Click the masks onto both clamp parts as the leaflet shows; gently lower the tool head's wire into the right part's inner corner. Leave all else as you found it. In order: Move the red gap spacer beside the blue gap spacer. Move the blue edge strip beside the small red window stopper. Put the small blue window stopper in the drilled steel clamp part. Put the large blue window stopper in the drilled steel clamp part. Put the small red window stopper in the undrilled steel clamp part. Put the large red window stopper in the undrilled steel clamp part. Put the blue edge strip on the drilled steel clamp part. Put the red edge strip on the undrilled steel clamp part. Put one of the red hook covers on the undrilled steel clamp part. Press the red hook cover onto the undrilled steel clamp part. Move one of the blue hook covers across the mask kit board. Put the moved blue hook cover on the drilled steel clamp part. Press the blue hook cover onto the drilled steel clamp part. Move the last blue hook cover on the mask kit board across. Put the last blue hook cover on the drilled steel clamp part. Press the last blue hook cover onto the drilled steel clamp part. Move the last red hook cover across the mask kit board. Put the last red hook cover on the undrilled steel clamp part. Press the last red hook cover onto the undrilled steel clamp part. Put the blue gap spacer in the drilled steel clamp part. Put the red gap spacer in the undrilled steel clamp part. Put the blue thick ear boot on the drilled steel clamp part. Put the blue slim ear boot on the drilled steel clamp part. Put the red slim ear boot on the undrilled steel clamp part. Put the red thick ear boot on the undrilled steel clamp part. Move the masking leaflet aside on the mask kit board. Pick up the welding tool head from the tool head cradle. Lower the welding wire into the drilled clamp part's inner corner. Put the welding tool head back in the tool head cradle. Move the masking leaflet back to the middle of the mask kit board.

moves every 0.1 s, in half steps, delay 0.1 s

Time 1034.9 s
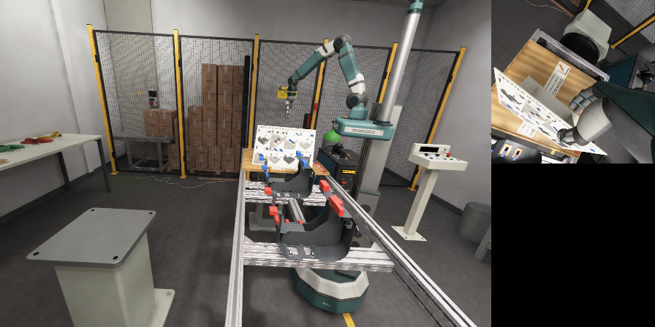C520 R577535634486579441521561577045t515517624i521577625m504577625e636425593

hold
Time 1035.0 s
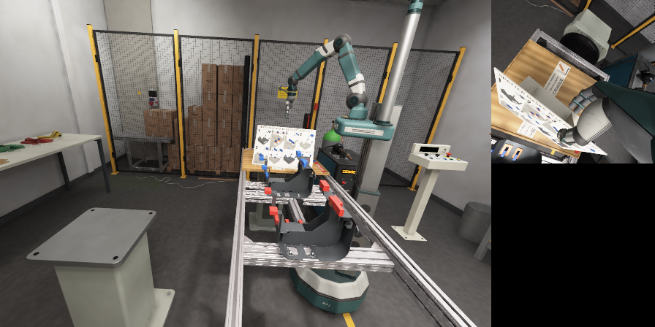C520 R577535634486579441521561577045t515517624i521577625m504577625e636425593

done
